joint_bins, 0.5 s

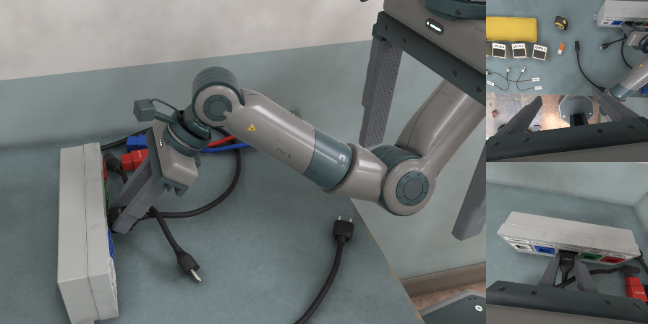R joints 45 -12 21 87 161 87 -12, 828 -300 57, 62 -11 -78, -17 -99 0, 34. L joints 117 20 -94 87 -65 97 -112, 602 58 348, 0 0 -100, 0 -100 0, 128. Torso joints 706. Camera 907 330 666, -33 -70 -63, -91 41 1

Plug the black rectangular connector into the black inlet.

129 128 128 125 127 126 130 115 127 127 128 126 128 128 126 255 128
